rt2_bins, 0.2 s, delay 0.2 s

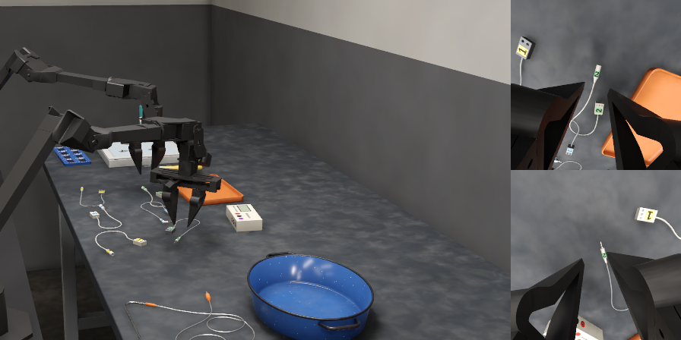R 512 -182 54, -8 1 -100, -82 56 7, 30. L 523 222 59, -4 1 -100, 99 13 -4, 30. Camera 66 -1883 649, 33 91 -26, 94 -33 2

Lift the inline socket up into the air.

0 128 130 126 128 127 129 172 128 129 126 128 128 128 173
